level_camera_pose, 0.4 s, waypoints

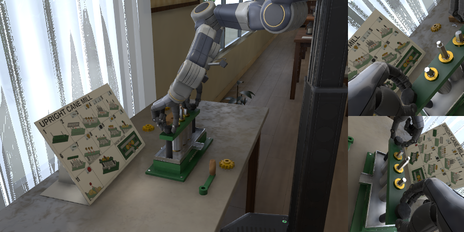R 59 450 1225, 0 100 1, -77 0 -64, 29, tips 15 24 124, 24 68 125, 6 67 125, -10 40 65, -21 39 59. L -35 448 1009, 0 100 0, 76 0 -65, 29, tips 15 -23 125, 23 -67 125, 7 -67 125, -10 -40 65, -21 -39 59. Base. Camera 622, -1 37 93, 100 3 0
R515612556500600501423500436029t500500500i500500500m500500500r500500500l500500500 L491612502500600500576500435029t500500500i500500500m500500500r500500500l500500500 B500500500

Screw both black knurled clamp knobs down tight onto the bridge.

R515612556500600500432500426010t502525492i498489497m499488495r500500498l500500498 L491612502500600500584500446010t502476493i499509498m499511495r500500497l500500497
